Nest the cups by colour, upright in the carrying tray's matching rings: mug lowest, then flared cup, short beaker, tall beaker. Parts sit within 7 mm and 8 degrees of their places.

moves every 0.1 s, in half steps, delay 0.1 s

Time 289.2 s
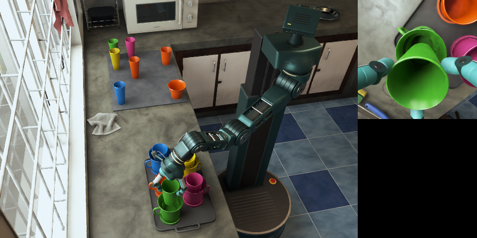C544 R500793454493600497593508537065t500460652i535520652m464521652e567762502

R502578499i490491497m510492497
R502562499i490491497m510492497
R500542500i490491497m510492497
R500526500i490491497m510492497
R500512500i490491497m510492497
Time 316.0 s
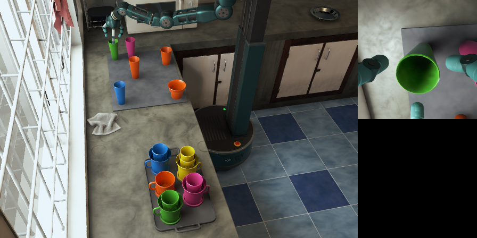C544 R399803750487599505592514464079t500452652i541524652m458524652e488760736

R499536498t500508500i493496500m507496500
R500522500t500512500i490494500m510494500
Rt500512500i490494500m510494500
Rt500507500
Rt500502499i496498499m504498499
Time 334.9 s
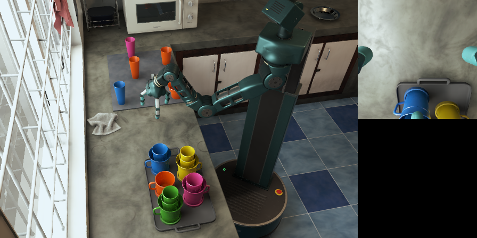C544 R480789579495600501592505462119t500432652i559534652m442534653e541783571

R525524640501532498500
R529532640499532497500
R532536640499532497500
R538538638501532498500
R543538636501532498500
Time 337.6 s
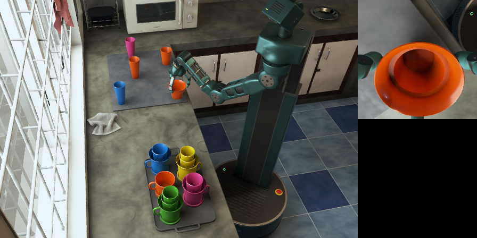C544 R505821655500600500552500415095t500444653i548528652m452528653e561794606

Rt500498500i493496500m507496500
Rt500504500i489493499m512493499
Rt500506500i488493499m512493499
R498490499t500510499i485491498m515492498
R495478493
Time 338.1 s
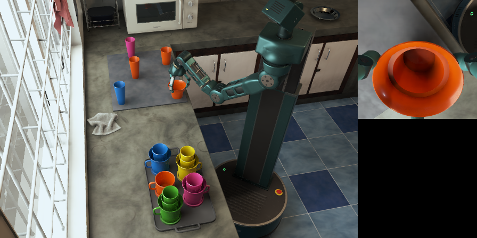C544 R505821655500600500552500415092t500442653i545526652m454526652e561794606

R483458477500494500500
R470440459500490500500t500509500
R453422439500484500500
R443412424500480500500
R439406415500478500500
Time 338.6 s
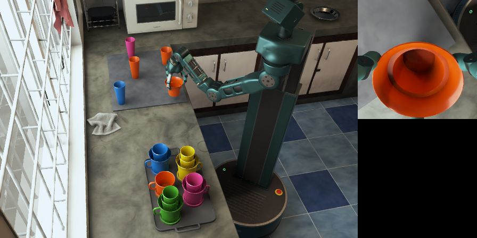C544 R497807646500600500559500420091t500443652i545526652m455526652e552787604

R439406415500478500500
R437410414500478500500
R434416411500478500500
R428436405499478502500
R422456400499476502500
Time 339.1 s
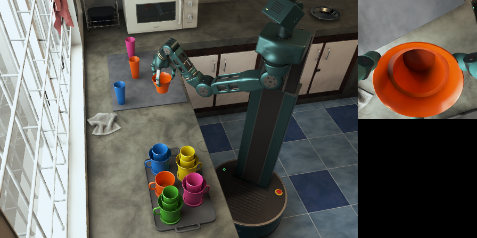C544 R481784623500600501574501433091t500443652i545526652m455526652e538771594

R420480396500476500500
R423492398500478500500
R435500409499480502500
R449500425499484502500
R466500448499490502500
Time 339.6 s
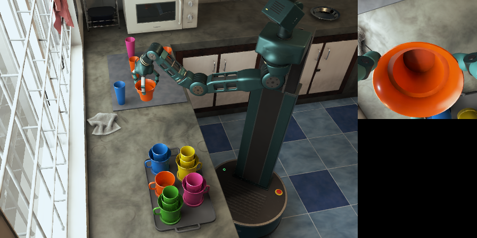C544 R462780598500600500586500449091t500443652i545526652m455526652e531760580

R478498468499494502500
R491500486
hold
hold
hold
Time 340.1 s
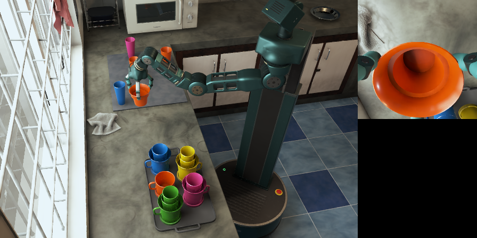C544 R458780592499600500588501452091t500443652i545526652m455526652e530758578

B500500501
B500500506
B500500517
B500500531
R500500496 B500500544
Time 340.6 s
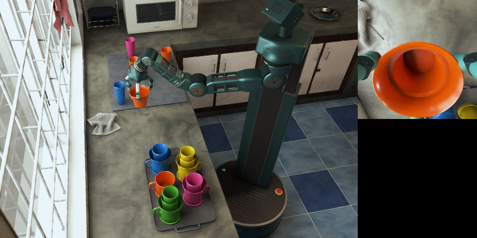C544 R458780586499600500590500456091t500443652i545526652m455526652e530758574

B500500555
R500498496 B500500564
B500500571
R501498498 B500500576
B500500580
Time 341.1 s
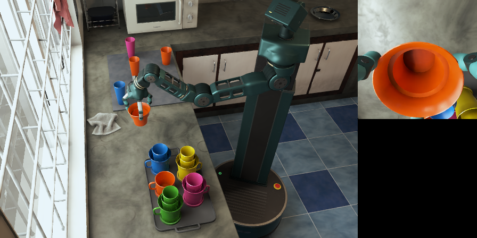C544 R462780552499600500597501475091t500443652i545526652m455526652e534758558

R501500499 B500500581
B500500581
B500500578
B500500573
B500500566
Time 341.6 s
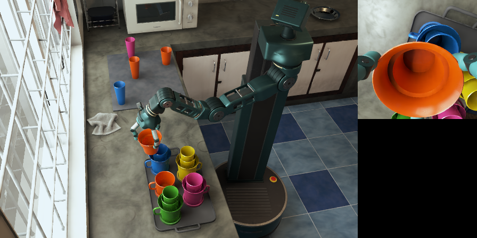C544 R480780504499600500600501505091t500443652i545526652m455526652e549758531

B500500557
B500500546
R499500503 B500500534
B500500522
R497498503 B500500510
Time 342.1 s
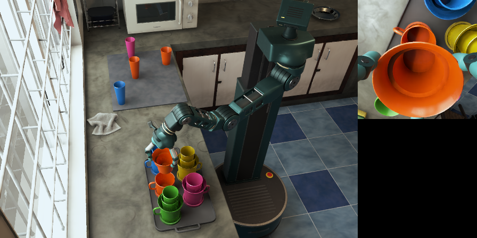C544 R494780485499600500598501520091t500443652i545526652m455526652e557758521

R497498503
hold
hold
hold
hold
R497516510499500503500
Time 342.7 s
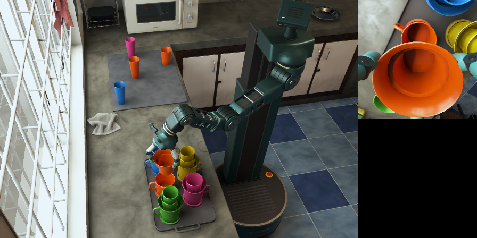C544 R495780484499600499598501521091t500443652i545526652m455526652e558758520

R491540516498500505500
R493576516
R496600506
R501608502
R502598499
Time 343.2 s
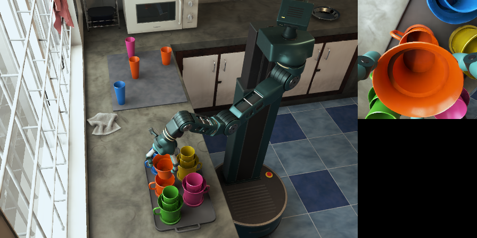C544 R493797486497600498598503521091t500443652i545526652m455526652e561771524

R500580500
R500562500
R501542502
R500526500
R500510500
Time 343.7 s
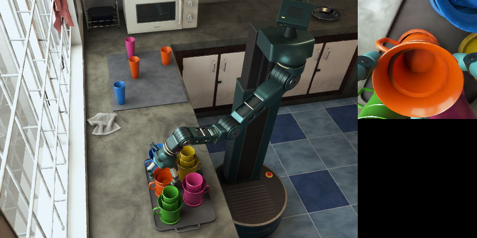C544 R494814486497600498598503521091t500443652i545526652m455526652e564778526

hold
hold
R500502500500500500500
Rt500506500i490494499m510493499
Rt500502500i497498500m503498500
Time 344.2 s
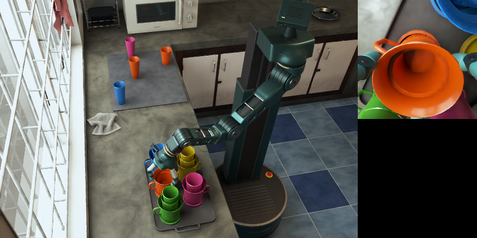C544 R493814486497600498598504521091t500443652i545526652m455526652e564778526

R500500500t500499500i501500500m499500500
R500498500t500499500i501501500m499501500
Rt500498500i501501500m499501500
R500496500t500498500i502501500m498501500
R500494500t500494500i506504500m494504500
R500486500t500491500i510506500m490506500
R502476499t500494500m492505500
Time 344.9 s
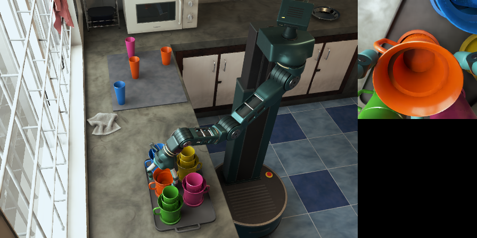C544 R494813486497600498598503521106t500436652i552530652m448530652e564778526

R500458500t500498500
R501442502t500510500i496498500m503498500
R496432512500502500500t500515500i490494500m509495500
R490436530500506500500t500515500i489494500m511494500
R482458560499512503500t500508500i489494500m511494500
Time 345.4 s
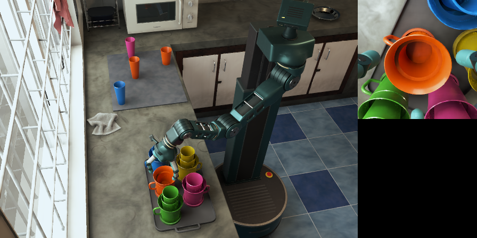C544 R493799489497600498598504519094t500446652i548528652m451529652e561772526

R475482587499518503500i495497500m505497500
R472498611501522502500t500501500i496498500m504497500
R469500625501524504500t500495500i497498500m504498500
R470502634501526504500t500499500i493496499m508495499
R470500634500528504500t500502500i499500500m501499500
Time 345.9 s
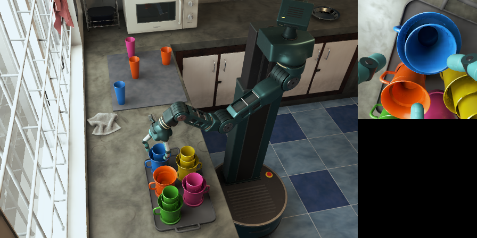C544 R485797517493600499600507500082t500447652i541524652m459524652e557778539

R468500634502528506500t500505500i498499500m502499500
R465500633502528506500i503502501m497502501
R462500630501528504500
R460500629501528504500m498501500
R458500630502526506500
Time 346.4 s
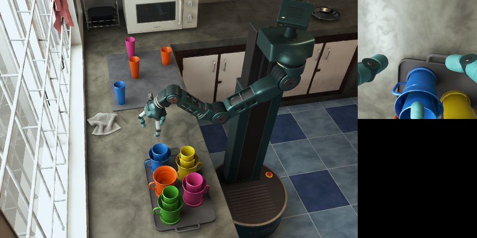C544 R477797548490599501597510478080t500451652i541524653m459524653e554780552

R456500630504526505500
R456500630504526505500
R455500629502526506500
R457500628502524506500
R460498625503522503500
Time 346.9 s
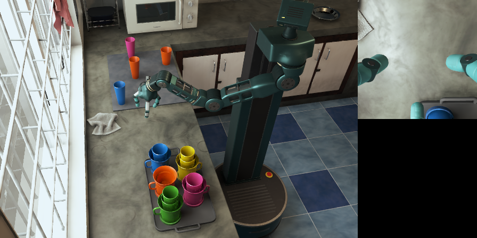C544 R464797585487599506588515454080t500451652i542524653m458524652e548771571

R469498608503520503500
R476498588501516504500
R484500560501510504500
R491500538501506504500
R496500517
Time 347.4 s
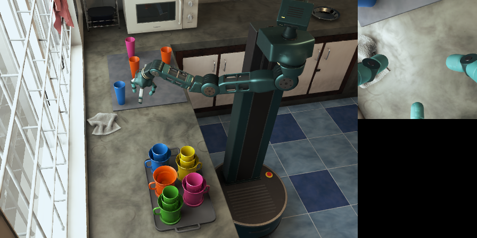C544 R459797606486599509581517444080t500451652i542524653m458524652e545760581

hold
R500498500502500499500
R502500499
hold
hold
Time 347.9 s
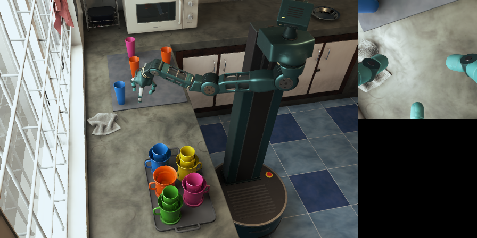C544 R459797606486598510581518444080t500451652i542524653m458524652e545759581

B496500500
B490500500
B482500500
B474500499
B467500499
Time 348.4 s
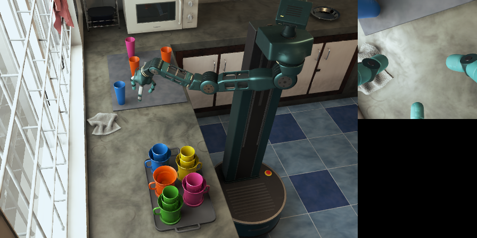C544 R457797612486598510581518444080t500451652i542524653m458524652e543760587

B460500499
B453500499
B447500498
R499500503 B442500498
B438500498
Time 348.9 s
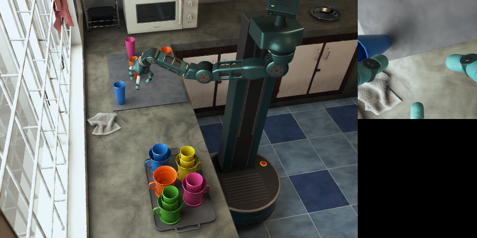C544 R452797637486598510581518444080t500451652i542524653m458524652e537759611

B433500498
B430500497
B427500497
B426500497
B424500498
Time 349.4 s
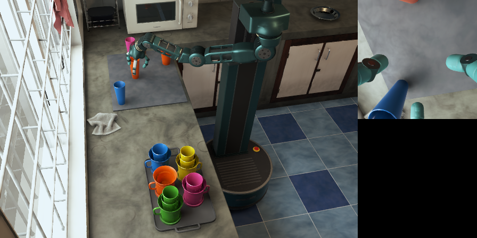C544 R444797674486598510580518443080t500451652i542524653m458524652e529759647

B424500497
B424500497
B426500497
B428500498
B431500498
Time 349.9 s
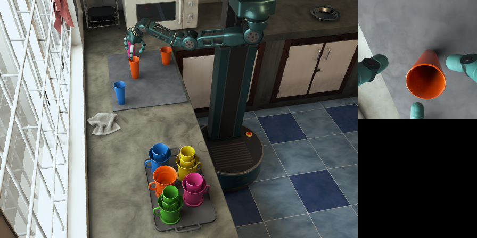C544 R436797713486598510580517442080t500451652i542524653m458524652e521759686

B434500498
B439500498
B444500498
B449500498
B455500498
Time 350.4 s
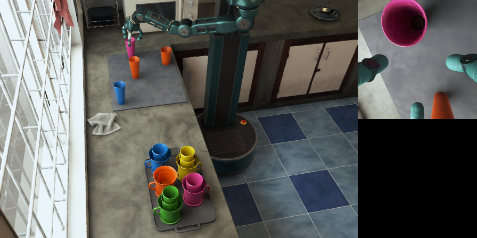C544 R429797745486598510579517442080t500451652i542524653m458524652e515759716

B462500499
B469500499
B476500500
B484500500
B492500500
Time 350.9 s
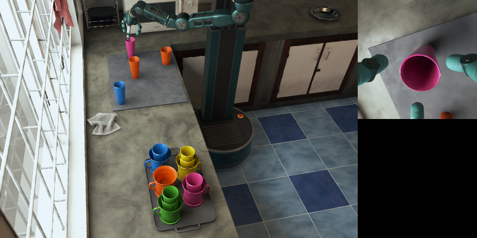C544 R426797760486598510579517441080t500451652i542524653m458524652e512759731

hold
hold
hold
hold
hold
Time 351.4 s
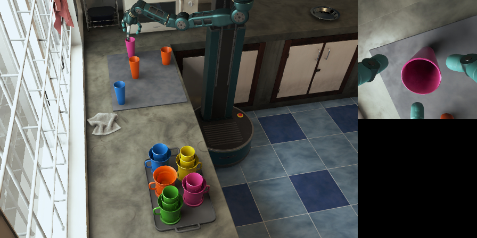C544 R426797760486598510579518442080t500451652i542524653m458524652e511759732

R500514489
R499530477
R499546477500498500500
R497548488t500503500i497499500m502499500
R499542498t500508500i493496500m507496500
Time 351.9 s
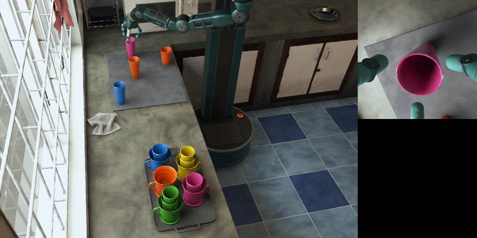C544 R426804757486598510580517442080t500451652i542524653m458524652e512762730

R500526500t500512500i489494500m510494500
Rt500512500i489494500m510494500
Rt500511500i490494500m510494500
R500500500t500502499i496498498m504498499
Rt500505498i491495497m508495497
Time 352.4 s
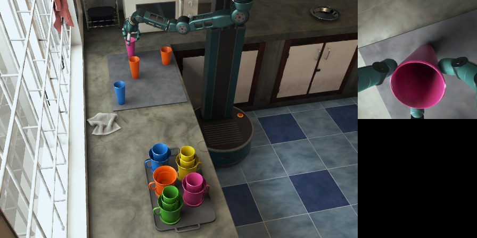C544 R426809756486598510580518442058t500463653i532519653m467519653e513764730

Rt500508497i488493495m512493496
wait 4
R500498500
hold
hold
hold
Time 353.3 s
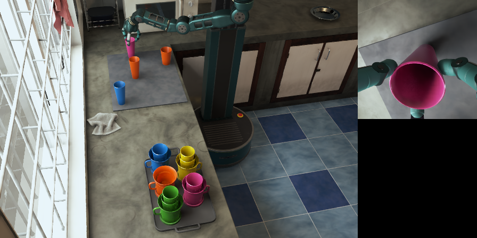C544 R426809757486598510580517442057t500464652i532518652m467519652e513764730

R503488497
R504476488500498500500
R507456465500494500500
R514436440500492500500
R519418416500488500500
R526408402500486500500
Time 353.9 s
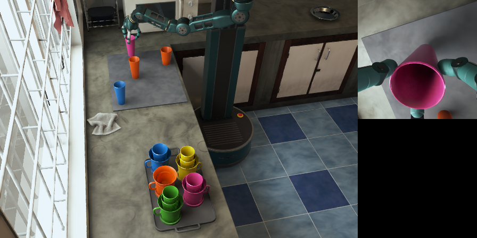C544 R428798748485598510582518445057t500464652i532518652m467519652e513767725

R530404396499484498500
R533404397499484498500
R535402398499484498500
R537404398497484499500
R542410393497482499500
